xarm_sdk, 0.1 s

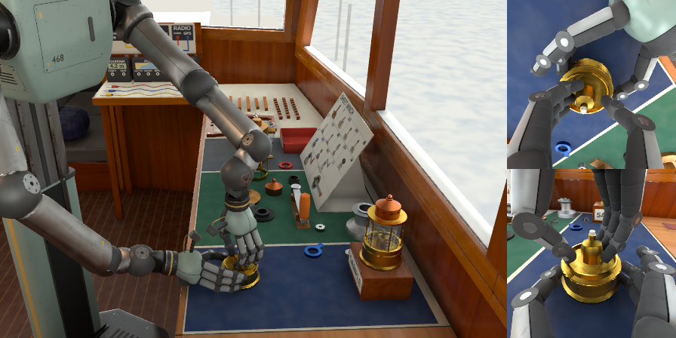R 574 -5 32, 75 61 -26, 65 -75 10, 86, tips 0 -52 145, 23 74 147, 0 51 147, -23 48 148. L 580 13 64, 0 0 -100, -94 34 0, 38, tips 0 23 144, 23 -20 146, 0 -32 147, -23 -42 147. Base. Camera 1066 -861 810, -40 80 -45, 89 45 0
right.set_servo_cartesian([574.0, -5.0, 32.4, 158.3, -73.9, 61.9])
right.set_gripper_position(577)
right.move_thumb(0.0, -52.2, 145.4)
right.move_index(23.0, 74.0, 146.7)
right.move_middle(0.0, 51.0, 147.1)
right.move_ring(-23.0, 48.1, 147.8)
left.set_servo_cartesian([580.3, 13.2, 63.7, 180.0, 0.2, -110.1])
left.set_gripper_position(253)
left.move_thumb(0.0, 23.1, 144.3)
left.move_index(23.0, -20.4, 146.5)
left.move_middle(0.0, -32.2, 146.8)
left.move_ring(-23.0, -41.6, 146.8)
base.move(0.0, 0.0, 0.0)

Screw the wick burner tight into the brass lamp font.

right.set_servo_cartesian([574.5, -5.3, 31.5, 159.9, -73.9, 60.0])
right.set_gripper_position(476)
right.move_thumb(0.0, -34.5, 144.7)
right.move_index(23.0, 73.4, 146.9)
right.move_middle(0.0, 37.0, 146.9)
right.move_ring(-23.0, 33.3, 147.4)
left.set_servo_cartesian([579.5, 12.6, 62.4, 179.7, -0.3, -112.9])
left.set_gripper_position(28)
left.move_thumb(0.0, -1.6, 133.7)
left.move_index(23.0, -7.7, 141.9)
left.move_middle(0.0, -17.0, 143.2)
left.move_ring(-23.0, -25.9, 144.2)
base.move(0.0, -0.1, 0.0)
